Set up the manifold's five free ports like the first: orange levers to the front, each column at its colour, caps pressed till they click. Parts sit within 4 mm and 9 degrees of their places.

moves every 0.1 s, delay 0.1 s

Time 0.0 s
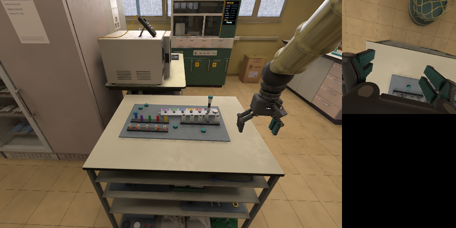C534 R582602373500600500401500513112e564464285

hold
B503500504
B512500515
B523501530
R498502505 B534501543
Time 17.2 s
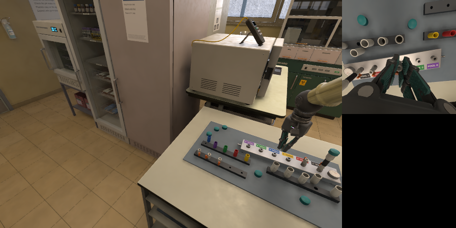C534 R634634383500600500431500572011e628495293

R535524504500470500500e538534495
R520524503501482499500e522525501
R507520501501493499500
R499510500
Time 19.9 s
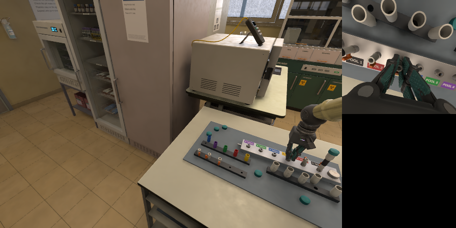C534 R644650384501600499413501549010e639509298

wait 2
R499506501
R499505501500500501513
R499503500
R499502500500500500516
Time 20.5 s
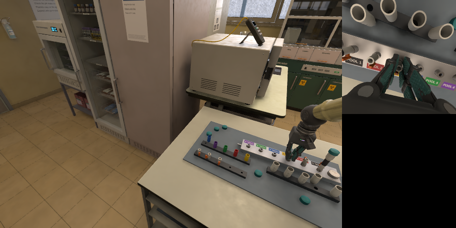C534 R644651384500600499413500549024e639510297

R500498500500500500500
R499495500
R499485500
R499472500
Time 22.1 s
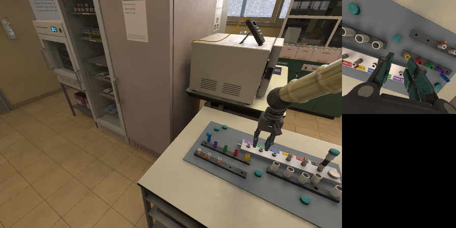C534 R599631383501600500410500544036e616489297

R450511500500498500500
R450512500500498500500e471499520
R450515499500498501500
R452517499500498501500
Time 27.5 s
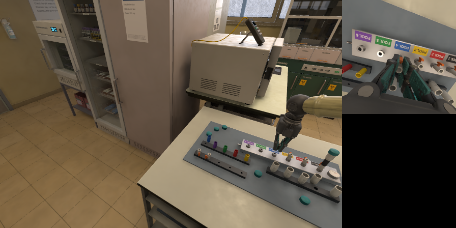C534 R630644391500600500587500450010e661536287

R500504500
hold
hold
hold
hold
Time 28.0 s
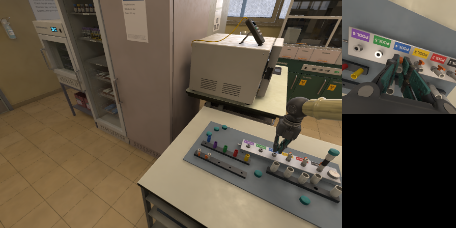C534 R631645391500600500587500451010e662536287

hold
hold
R498499500
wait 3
R500500500
R500503500500501500500
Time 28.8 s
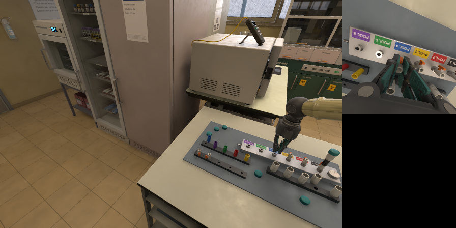C534 R630645391500600500587500451010e662536287

R499506500499501501500
R499508500499501501500
R499508500
R499508499
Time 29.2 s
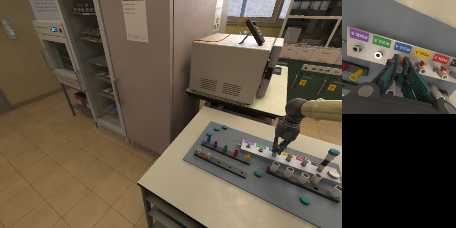C534 R630648391499600498587500450010e661537288

R499507499
R500507500
R499508500
R499508500
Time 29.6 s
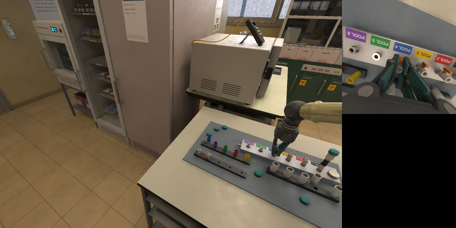C534 R630650392499600499587500450010e661538289

R499508500
R499509500
R499509500
R499508500
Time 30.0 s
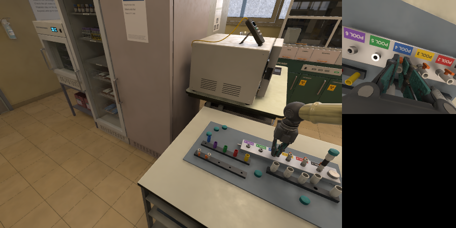C534 R630652392500600499587500450010e661538290

R499508500
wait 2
R499507500
R499505500500500500513
R499504500
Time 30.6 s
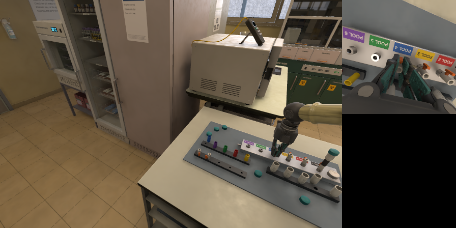C534 R631652392499600499587500450010e661538290

R499503500500500501517
R499498500
R499495499
R499485499501500499500
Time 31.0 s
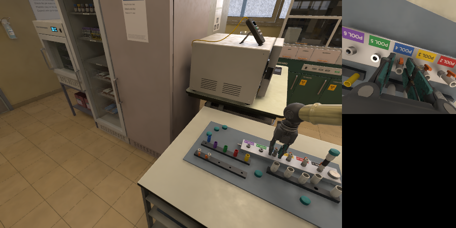C534 R630652391499600498587500450029e661539290

R500472500
R499459500501500499500e501486487
R495454499501501499500e500484487
R479461499500505499500e494481495
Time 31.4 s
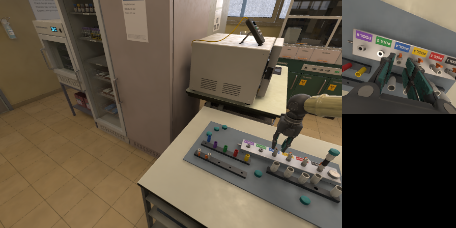C534 R630636391500600501586500449029e661532284

R463473500500509500500
R452486500500512500500
R449493500500513500507
R448498499499513500500e480485520
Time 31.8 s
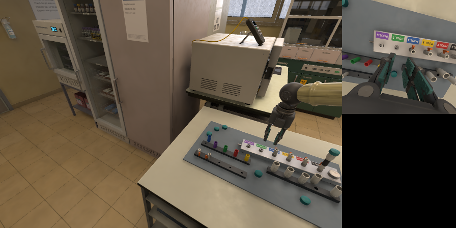C534 R611629391501600501577500436034e654523289

R448501500500513501500
R448504500500513501500
R449506499500513500500
R448507499500513500500e473489524
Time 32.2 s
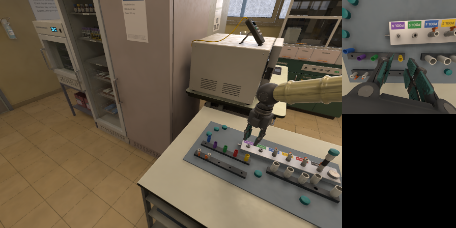C534 R589630391501600500562500422036e643517299

R449508499500513501500e473492524
R450510499500513501500e471492524
R450512500501513501500e468493525
R450515499500512501500e466495526
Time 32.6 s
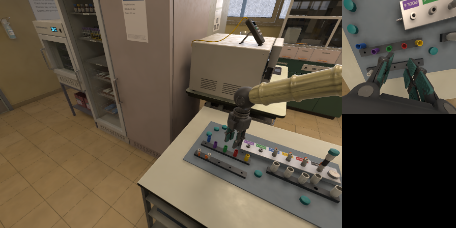C534 R569634390501600500548500412036e633514307

R452518499500512500500e465497527
R459521500500511500500
R468523500501508501500
R482522500501504501500
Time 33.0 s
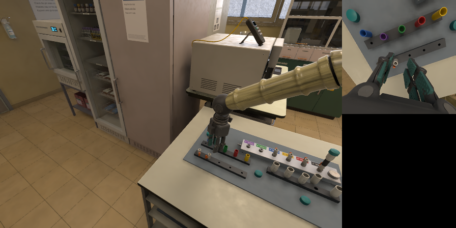C534 R550642390501600500532499405036e618512318

R493517500500502501500
R499510500
R500505499500500500500
hold
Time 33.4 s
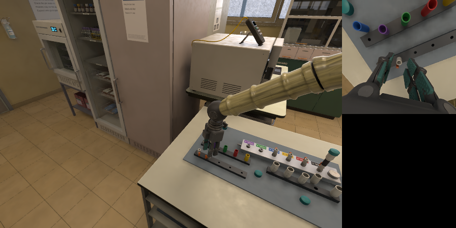C534 R547649390500600500529500404036e613515323

hold
hold
hold
hold
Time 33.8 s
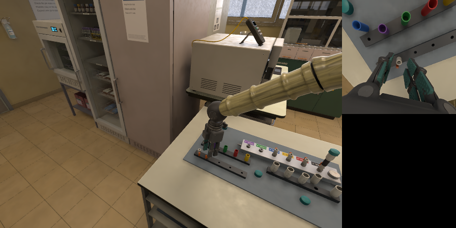C534 R547649390500600500529500404036e613515324

R500500500
hold
R501500500
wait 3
R499506500500499500500
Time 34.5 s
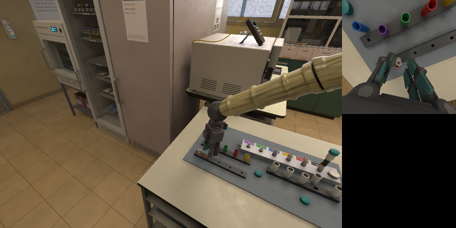C534 R547649390500600500529500404036e613515323

R499513500
R500517500500499500500e500510507
R500516500e501510506
R500511499
